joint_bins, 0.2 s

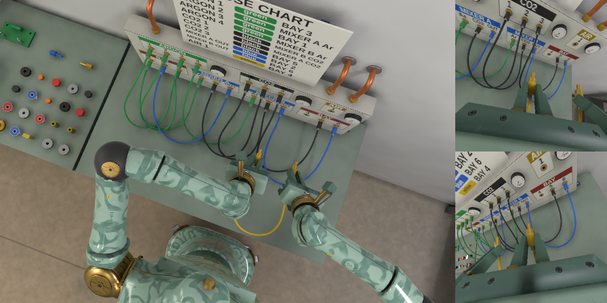R joints 136 50 -109 131 -127 69 -102, 501 -132 1089, 64 28 -71, 1 -93 -36, 15. L joints 132 14 -103 114 -132 86 -94, 501 -19 1078, 65 -13 -75, 2 -98 18, 15. Torso joints 267. Base. Camera 348 17 2072, 15 5 -99, 35 -94 0

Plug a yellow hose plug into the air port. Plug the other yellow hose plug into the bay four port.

129 128 128 129 128 129 128 0 129 129 128 130 128 128 129 0 128 142 92 128
